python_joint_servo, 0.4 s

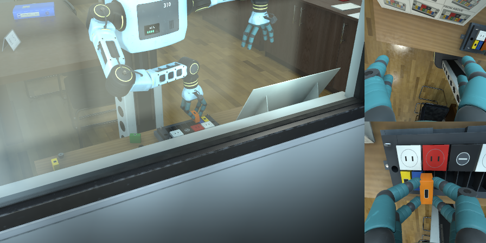R joints 54 16 -95 109 -129 81 16, 289 46 87, 2 12 -99, -19 -97 -12, 14, tips 19 -13 130, 19 17 131, -19 17 131, -19 -13 130. L joints 118 98 -103 133 -83 103 -54, 322 361 337, 0 0 -100, 0 -100 0, 112, tips 19 66 131, 19 -66 131, -19 -66 131, -19 66 131. Torso joints 787. Base. Camera 1537 -896 966, -71 49 -51, 59 81 -3
right.servo_j([0.942, 0.286, -1.656, 1.905, -2.256, 1.414, 0.279])
right.gripper.move(0.014)
right.move_thumb(0.019, -0.013, 0.130)
right.move_index(0.019, 0.017, 0.131)
right.move_middle(-0.019, 0.017, 0.131)
right.move_ring(-0.019, -0.013, 0.130)
left.servo_j([2.052, 1.705, -1.793, 2.315, -1.441, 1.799, -0.940])
left.gripper.move(0.112)
left.move_thumb(0.019, 0.066, 0.131)
left.move_index(0.019, -0.066, 0.131)
left.move_middle(-0.019, -0.066, 0.131)
left.move_ring(-0.019, 0.066, 0.131)
torso.move(0.787)
base.move(0.000, 0.000, 0.000)

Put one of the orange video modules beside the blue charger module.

right.servo_j([0.942, 0.260, -1.660, 1.870, -2.242, 1.432, 0.274])
right.gripper.move(0.000)
right.move_thumb(0.019, 0.018, 0.111)
right.move_index(0.019, -0.030, 0.094)
right.move_middle(-0.019, -0.028, 0.096)
right.move_ring(-0.019, 0.029, 0.095)
left.servo_j([2.052, 1.705, -1.793, 2.314, -1.442, 1.798, -0.940])
